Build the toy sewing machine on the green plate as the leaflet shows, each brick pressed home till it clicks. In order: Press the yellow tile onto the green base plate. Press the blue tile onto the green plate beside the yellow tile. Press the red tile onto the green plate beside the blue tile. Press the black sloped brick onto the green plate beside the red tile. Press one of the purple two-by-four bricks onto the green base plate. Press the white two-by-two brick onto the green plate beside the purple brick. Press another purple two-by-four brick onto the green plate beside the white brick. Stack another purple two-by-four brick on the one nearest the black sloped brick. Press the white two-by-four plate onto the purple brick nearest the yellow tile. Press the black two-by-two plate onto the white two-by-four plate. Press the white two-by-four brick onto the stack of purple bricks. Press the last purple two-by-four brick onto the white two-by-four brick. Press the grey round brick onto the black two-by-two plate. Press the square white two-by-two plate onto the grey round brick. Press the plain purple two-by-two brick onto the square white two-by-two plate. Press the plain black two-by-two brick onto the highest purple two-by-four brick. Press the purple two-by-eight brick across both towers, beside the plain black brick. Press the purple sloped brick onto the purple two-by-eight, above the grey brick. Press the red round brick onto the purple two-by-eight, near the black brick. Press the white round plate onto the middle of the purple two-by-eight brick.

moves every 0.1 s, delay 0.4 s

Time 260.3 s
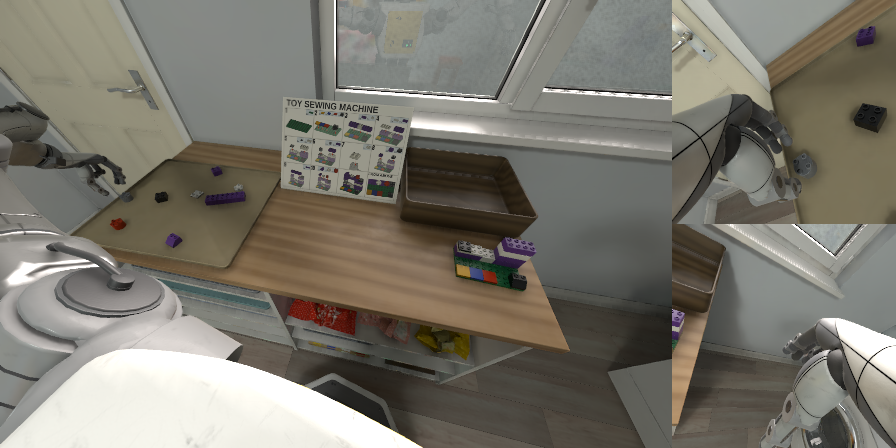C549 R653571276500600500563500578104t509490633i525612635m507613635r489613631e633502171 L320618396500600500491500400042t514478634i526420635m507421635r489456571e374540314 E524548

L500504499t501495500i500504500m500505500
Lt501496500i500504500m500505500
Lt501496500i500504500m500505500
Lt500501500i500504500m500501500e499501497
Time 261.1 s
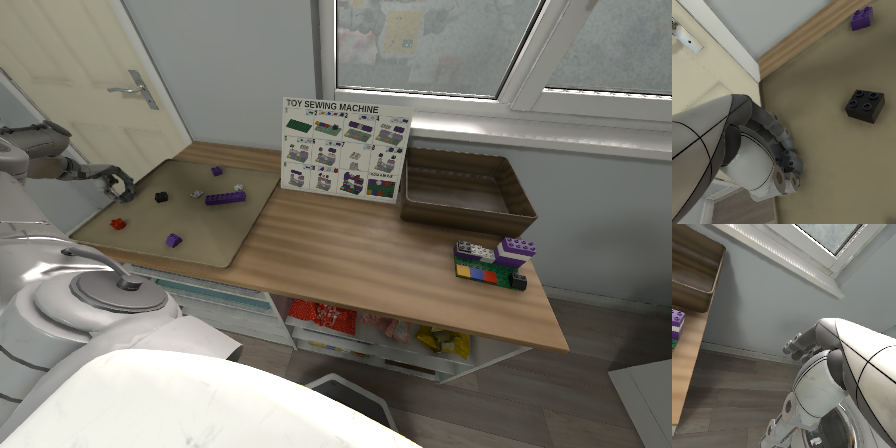C549 R653571276500600500563500578104t509490633i525612635m507613635r489613631e633502171 L322627398500600500491500400028t515472634i526427635m507428636r489456571e373547315 E524548

Lt501492499i499504499m500504499
Lt502484496i498506497m500507497r500500497e497503496
Lt502480495i498507497m500508497e494505493
Lt502478494i498510497m500508497r500500497e494506489
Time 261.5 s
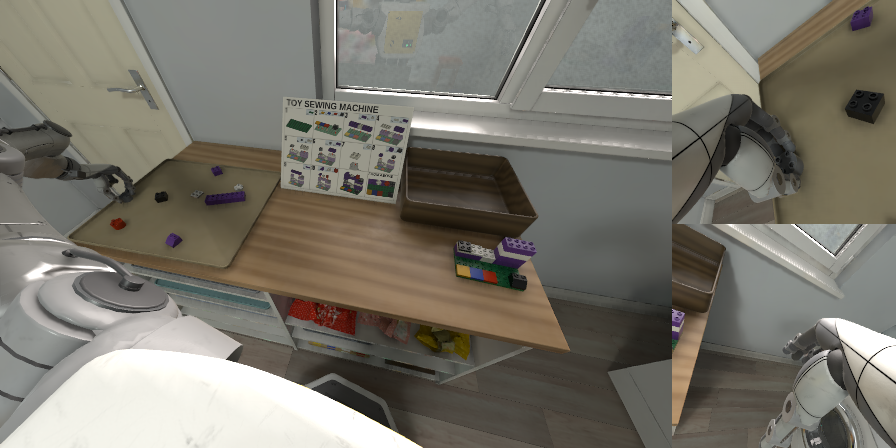C549 R653571276500600500563500578104t509490633i525612635m507613635r489613631e633502171 L322627398500600500491500400028t515474635i526432636m507428636r489456571e373547314 E524548

L501499499t502476493i498512496m500510496r500500497e493507492
Lt502475492i498513496m499511496r500500497e494508492
Lt502476492r500500497e495508491
Lt502476492r500499497e494510491
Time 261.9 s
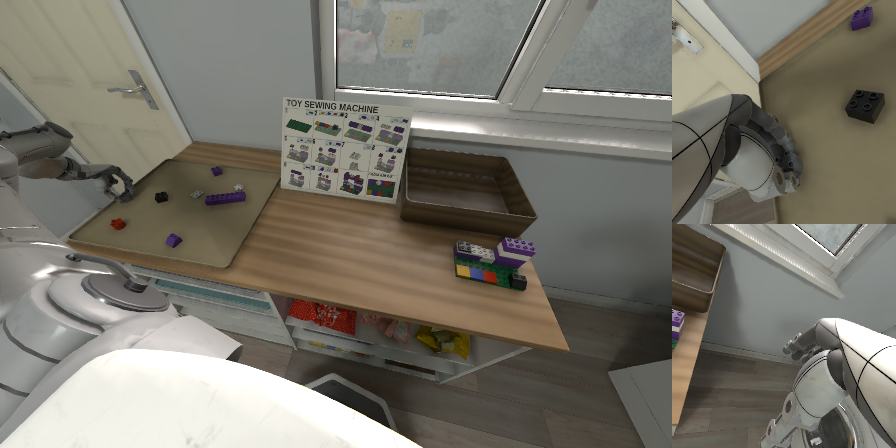C549 R653572276500600500563500578104t509490633i525612635m507613635r489613631e633502171 L322627398500600500491500400024t515471634i526432636m507430635r489456569e372548313 E524548

Lt502474491i498514495m500512495r500499497e494512490
Re502502500 Lt502476492i498513495m500511495r500499497e495514490
Lt502477492r500499497e496515491
Lt502474491i497514495m500512495e497517492
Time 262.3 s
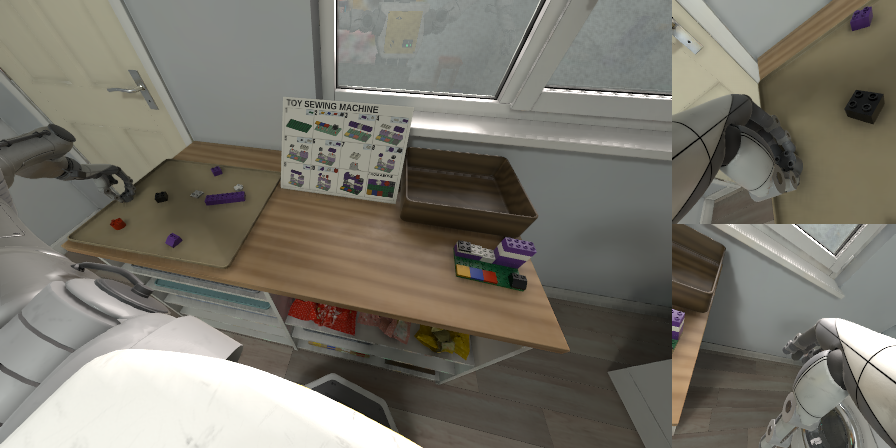C549 R653571276500600500563500578104t509490633i525612635m507613635r489613631e633502171 L322627398500600500491500400023t515470634i526432636m506430635r489456565e369550309 E524548

Lt501476492i498513496m500511496r500499499e498521493
Lt501476492e499523495
Lt501476492e501524497
Lt501476493e503525500
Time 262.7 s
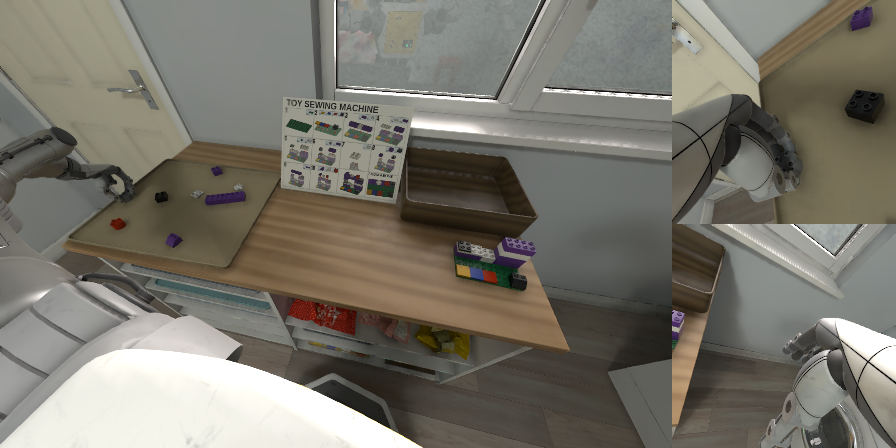C549 R653571276500600500563500578104t509490633i525612635m507613635r489613631e633502171 L322627398500600500491500400023t515471634i526433635m506430634r489455561e367556305 E524548

Lt501476493e506526502
Lt502473491i497514495m500513495e508526505
Lt503468488i497516494m499515494e508520506
Lt503466487i496517494
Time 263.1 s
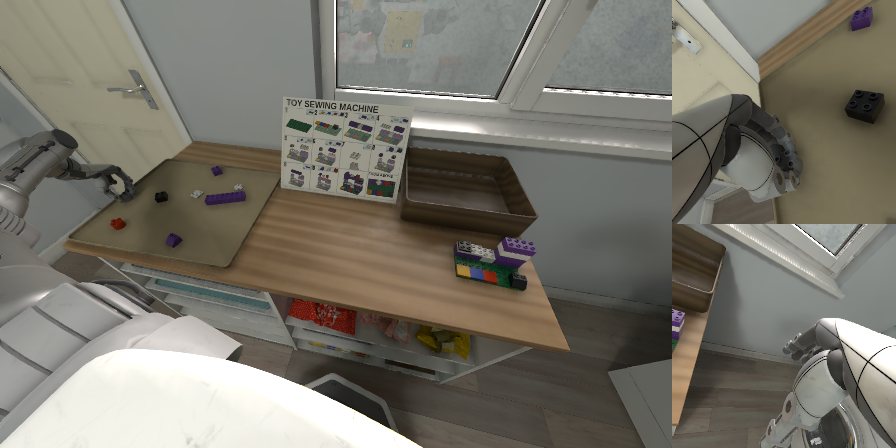C549 R653571276500600500563500578104t509490633i525612635m507613635r489613631e633502171 L322627398500600500491500400023t515471634i527433635m507430635r489454561e367565302 E524548

Lt502472490i497514495m499513495r500499499
Lt501476493i497512496m500511496
Lt501477493i498513496
Lt501476493
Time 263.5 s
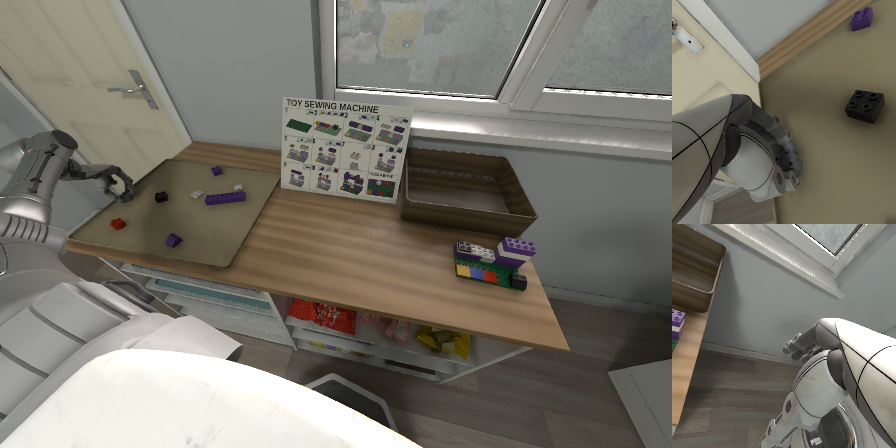C549 R653571276500600500563500578104t509490633i525612635m507613635r489613631e633502171 L322627398500600500492500400023t515470634i527433635m506430635r489454561e369575303 E524548

L501491499t501476492
L502481499t501476492
L515473497t501476492
L532471494500501500500t500476493
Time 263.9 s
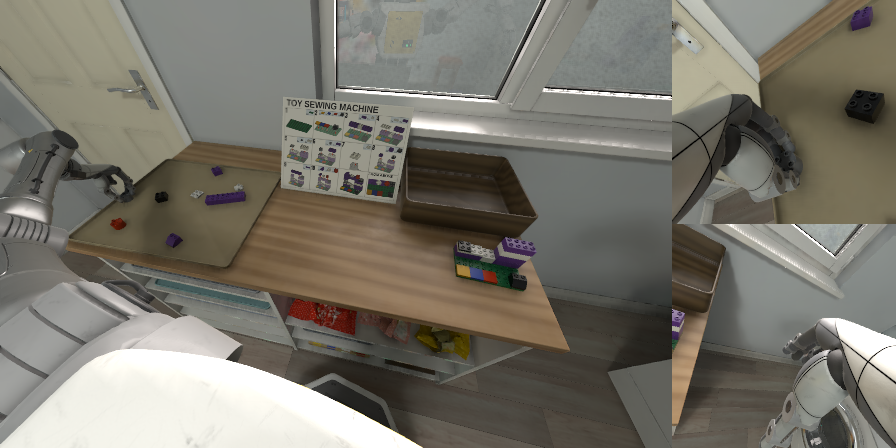C549 R653571276500600500563500578104t509490633i525612635m507613635r489613631e633502171 L322627398500600500491500400023t515471634i526432636m506430635r489453560e370575304 E524548

L546474492t501474491i498514495
L552479491500501499500t501471490i498515495m500513495
L556485492500501499500t502468488i497517494m500515494
L557489492500502499500t502466487i497518493m500516493
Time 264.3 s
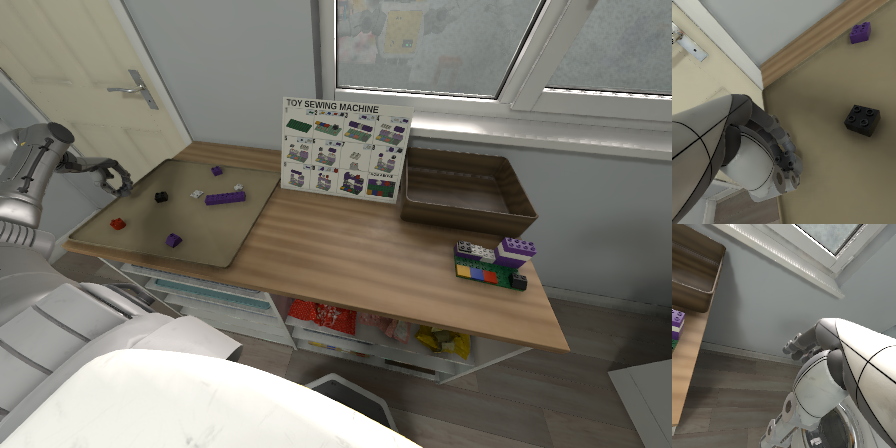C549 R653571276500600500563500578104t509490633i525612635m507613635r489613631e633502171 L326619397499600500491500400023t515471634i526432636m506430635r489453560e368574300 E524548

L558491493t502466487
L558494492t502467487
L558496492500501499500t502466487i496517494
L558497493500502499500t502467487
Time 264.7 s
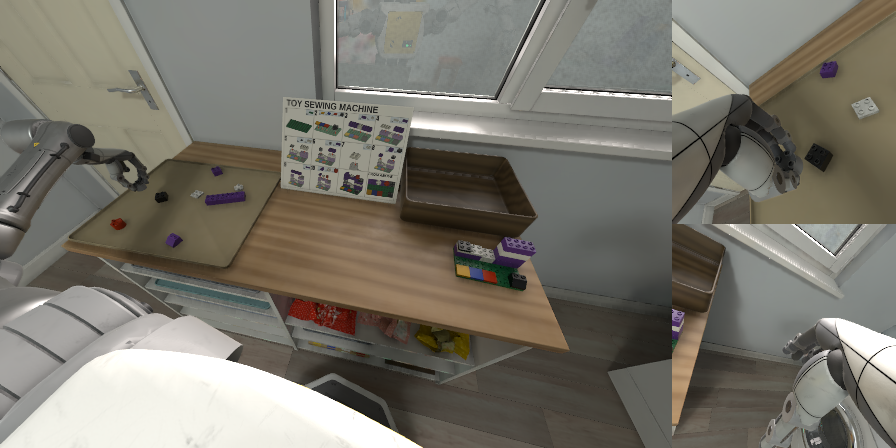C549 R653571276500600500563500578104t509490633i525612635m507613635r489613631e633502171 L348611395499600500490500401023t515470634i526433636m506430635r489453560e363576287 E524548

L558497493t502467487
L558497493500502499500t502467487
L559498493t502467487i496517493
L558499493t502467487
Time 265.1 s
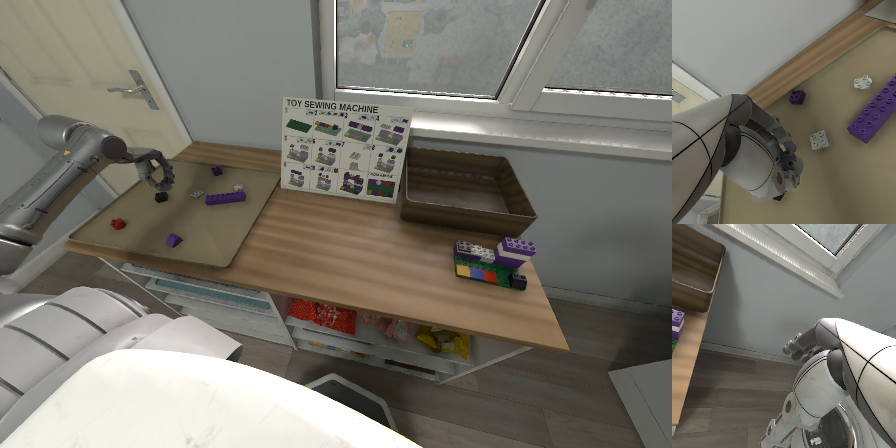C549 R653571276500600500563500578104t509490633i525612635m507613635r489613631e633502171 L372609392499600500488500401022t515470634i527433635m507430635r489453560e362580282 E524548

L558499493499502499500t502467487
L557499493t502467487
L557498493t502467487
L557499492500501499500t502467487
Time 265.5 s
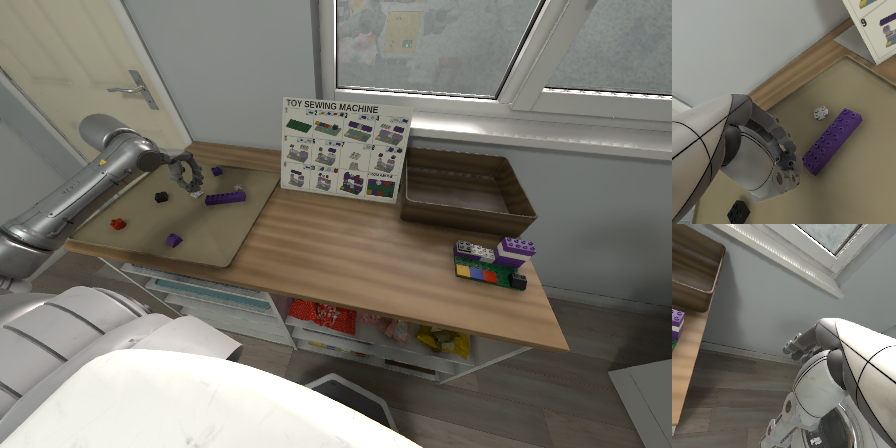C549 R653571276500600500563500578104t509490633i525612635m507613635r489613631e633502171 L396609389499600500487500401022t515470634i527433635m507430635r489453560e363582283 E524548

L557499491500502499500t502467487
L556499491t502467487
L556499490500502499500t502467487
L556500490t502467487
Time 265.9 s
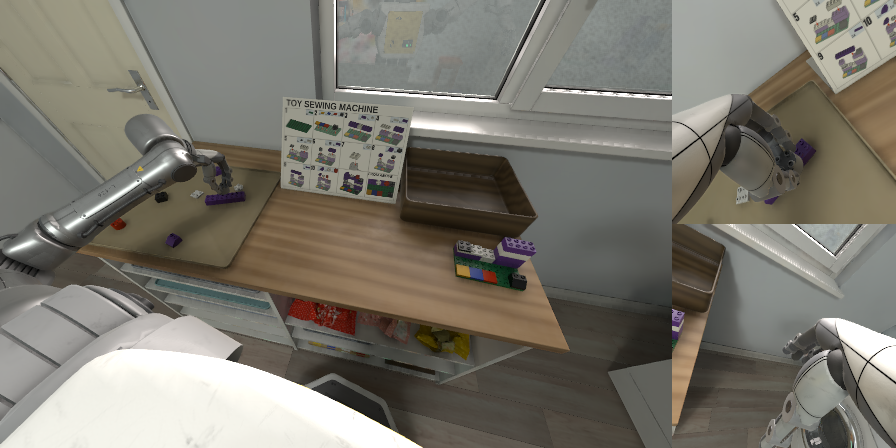C549 R653571276500600500563500578104t509490633i525612635m507613635r489613631e633502171 L420608386499600500485500401022t515470634i526433635m507430635r489453560e366583291 E524548

L556499489t502467487
L556499488500501499500t502467487
L556499488500502499500t501467487
L556499487t501467487
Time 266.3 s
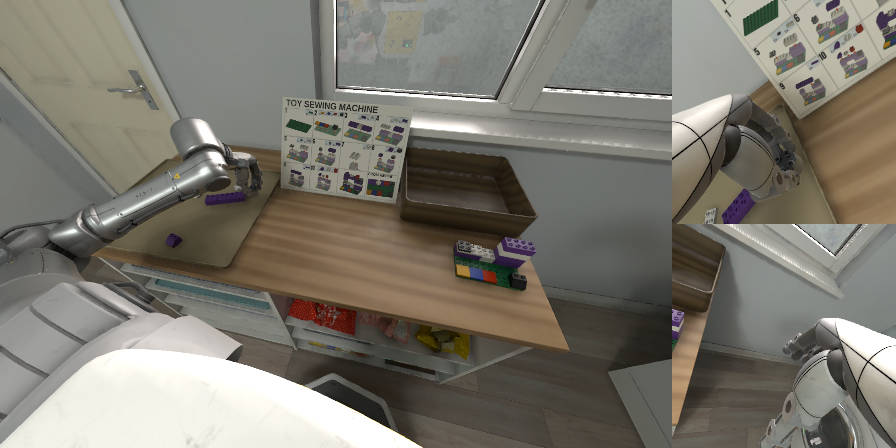C549 R653571276500600500563500578104t509490633i525612635m507613635r489613631e633502171 L444609383499600500483500402022t515470634i526433635m507430635r489453560e372584303 E524548

L556499487500502499500t501467487
L556499486t501467487
L555499485t501467487
L555499485500501500500t501467487
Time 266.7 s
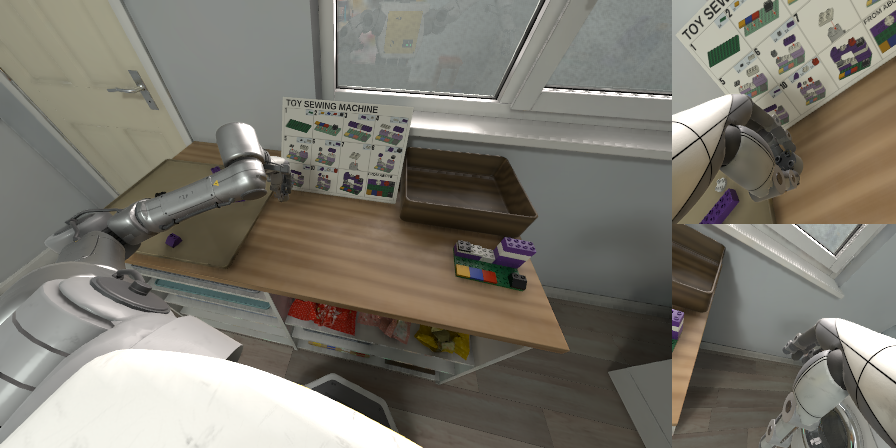C549 R653571276500600500563500578104t509490633i525612635m507613635r489613631e632502171 L468609378499600500481500402022t515470634i526433635m507430635r489453560e384589317 E524548

L555499484500502499500t501467487e552507525
L555499484500502499500t501467487e545491527
L554500483t501467487e541475530
L554499483500501500500t501467487e541468531
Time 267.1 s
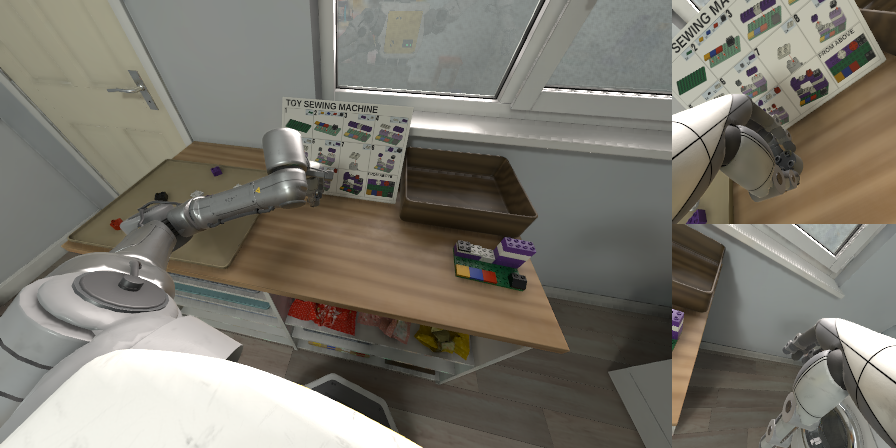C549 R653572276500600500563500578104t509490633i525612635m507613635r489613631e632502171 L491609372500600500480500402022t515470634i526433635m507430635r489453560e404596331 E524548

L553499483t501467487e544466528
L554499483499502499500t501467487e546465524
L553499483t501467487e547463520
L553499482t501467487e551462516
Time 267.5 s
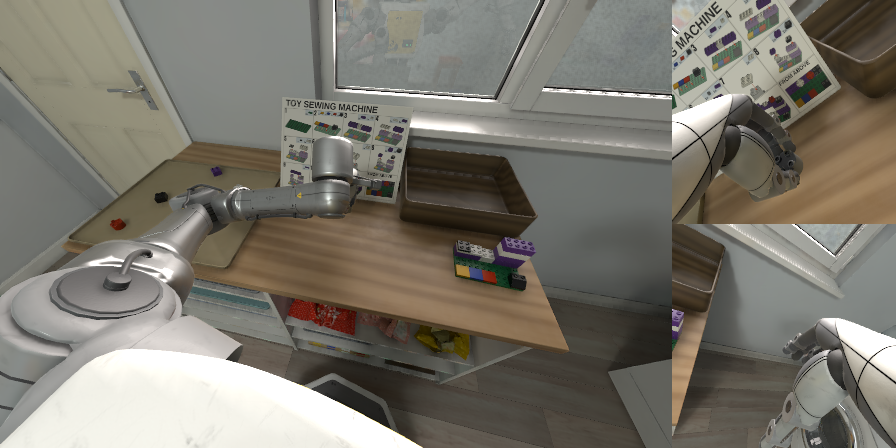C549 R653572276500600500563500578104t509490633i525612635m507613635r489613631e632502171 L515609365499600501478501402022t515470634i526433635m507430635r489453560e424593343 E524548

L553499482499501499500t501467487e552466511
L554499482500502499500t501467487e555480503
L554498482t501467487e555481499
L554499482t501467487e554483495
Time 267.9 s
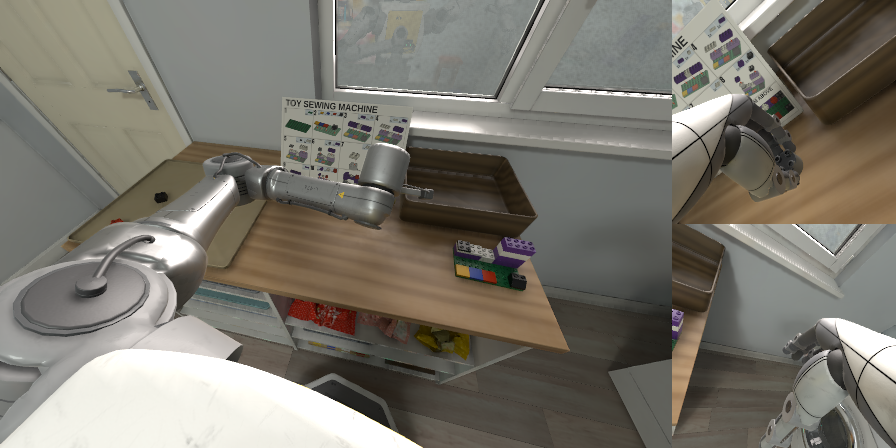C549 R652572276500600500563500578104t509490633i525612635m507613635r489613631e632502171 L538609358499600501476500403022t515470634i526433635m507430635r489453560e444578353 E524548

L553499483499501499500t501467487e553490490
L552499482t501467487e550498486
L548501484t501467487e546500484
L542504486500501498500t501467487
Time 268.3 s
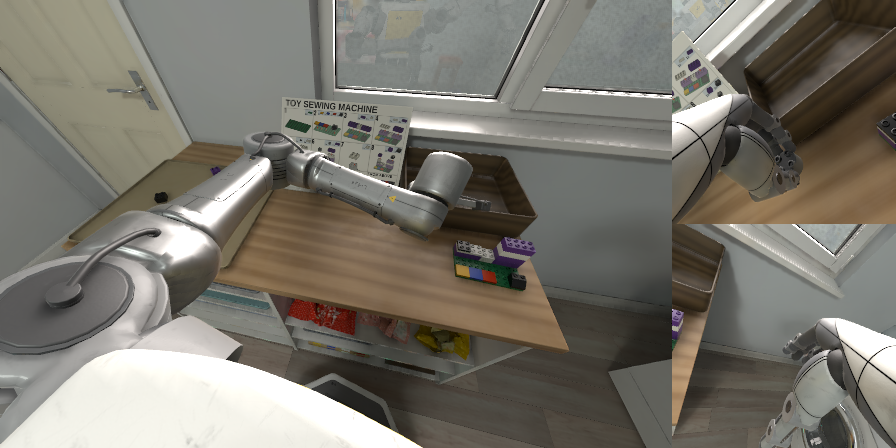C549 R652572276500600500563500578104t509490633i525612635m507613635r489613631e632502171 L561609351499600501475501403022t515470634i526433635m507430635r489453560e467567356 E524548

L534507489t501467487
L525510491t501467487
L514511495500500499500t501467487
L506510498t501467487
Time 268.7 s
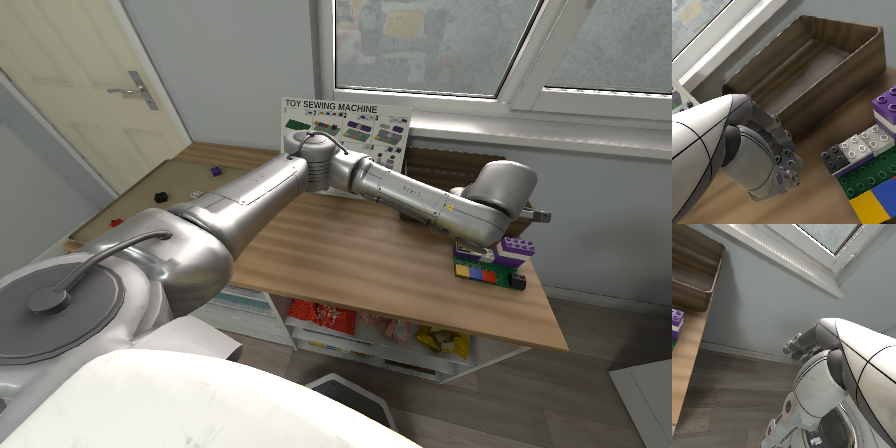C549 R652572276500600500563500578104t509490633i525612635m507613635r489613631e631502171 L582609344499600500474500404022t515470634i526433635m507430635r489453560e489564350 E524548

L501506499t500472490i497514495m499513494
L499502499t499477492i497512496m500511495
Lt499477492
Lt499476492m500511496
